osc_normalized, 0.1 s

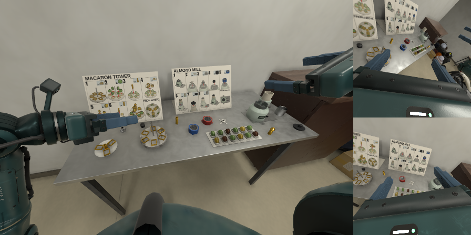R 372 -358 398, 94 4 -34, 18 -90 40, 110. L 396 94 289, 50 -79 -34, -70 -61 37, 110. Base. Camera 113 -14 503, 76 -13 -63, -17 -99 0

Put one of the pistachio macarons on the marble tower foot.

[0.000, 0.000, 0.000, 0.000, 0.000, 0.000, -1.00, 0.000, 0.000, 0.000, 0.000, 0.000, 0.000, -1.00, 0.078, 0.087, -0.022]
